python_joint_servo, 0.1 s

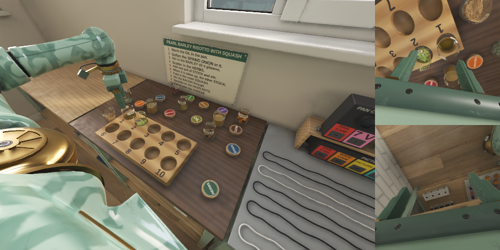R joints 57 115 -128 102 117 -14 -37, 29 -605 728, 0 -1 -100, -1 100 -1, 110. L joints 79 100 -67 101 130 -110 4, 353 575 971, 1 0 -100, 54 84 0, 72. Torso joints 273. Base. Head 40 45. Camera 155 52 1310, 54 45 -71, 64 -77 0
right.servo_j([1.001, 2.013, -2.235, 1.777, 2.050, -0.244, -0.648])
right.gripper.move(0.110)
left.servo_j([1.375, 1.747, -1.172, 1.757, 2.263, -1.918, 0.070])
left.gripper.move(0.072)
torso.move(0.273)
base.move(0.000, 0.000, 0.000)
head.move(0.699, 0.787)

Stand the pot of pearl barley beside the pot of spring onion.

right.servo_j([1.000, 2.004, -2.239, 1.773, 2.048, -0.239, -0.646])
left.servo_j([1.489, 1.778, -1.329, 1.634, 2.227, -1.875, -0.149])
torso.move(0.275)
